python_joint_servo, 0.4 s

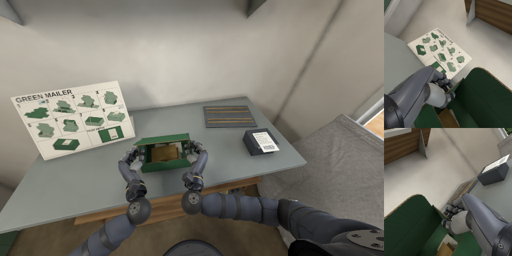R joints 23 23 -74 113 -62 -92 164, 497 -60 955, 93 37 -9, 38 -92 14, 7, tips 16 35 124, 21 58 125, 5 56 126, -12 59 120, -27 62 109. L joints 5 32 -51 121 -65 -73 163, 498 148 956, 93 -37 -10, -38 -92 -14, 6, tips 17 -33 124, 23 -55 125, 4 -53 125, -12 -53 120, -28 -64 109. Torso joints 711. Base. Camera 130 -13 1425, 70 -11 -70, -16 -99 0
right.servo_j([0.402, 0.406, -1.291, 1.976, -1.082, -1.600, 2.862])
right.gripper.move(0.007)
right.move_thumb(0.016, 0.035, 0.124)
right.move_index(0.021, 0.058, 0.125)
right.move_middle(0.005, 0.056, 0.126)
right.move_ring(-0.012, 0.059, 0.120)
right.move_little(-0.027, 0.062, 0.109)
left.servo_j([0.083, 0.550, -0.895, 2.109, -1.131, -1.271, 2.839])
left.gripper.move(0.006)
left.move_thumb(0.017, -0.033, 0.124)
left.move_index(0.023, -0.055, 0.125)
left.move_middle(0.004, -0.053, 0.125)
left.move_ring(-0.012, -0.053, 0.120)
left.move_little(-0.028, -0.064, 0.109)
torso.move(0.711)
base.move(0.000, 0.000, 0.000)

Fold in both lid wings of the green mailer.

right.servo_j([0.403, 0.407, -1.292, 1.975, -1.080, -1.594, 2.860])
right.gripper.move(0.034)
right.move_thumb(0.015, 0.024, 0.124)
right.move_index(0.021, 0.073, 0.125)
right.move_middle(0.004, 0.072, 0.125)
right.move_ring(-0.013, 0.071, 0.122)
right.move_little(-0.028, 0.073, 0.109)
left.servo_j([0.085, 0.552, -0.896, 2.107, -1.124, -1.265, 2.835])
left.gripper.move(0.069)
left.move_thumb(0.015, -0.001, 0.124)
left.move_index(0.021, -0.092, 0.124)
left.move_middle(0.005, -0.088, 0.125)
left.move_ring(-0.012, -0.085, 0.122)
left.move_little(-0.029, -0.095, 0.107)
